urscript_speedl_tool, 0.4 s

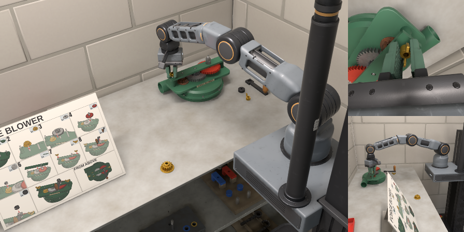R -70 880 1404, 0 100 1, -99 0 12, 16. Base. Camera 1015, -4 62 78, 100 7 0

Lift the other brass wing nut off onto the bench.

speedl(in_tool([0.003, -0.004, -0.024, 0.00, 0.00, 0.02]), a=5)
rq_move(255)
set_base([0.000, 0.000, 0.000])
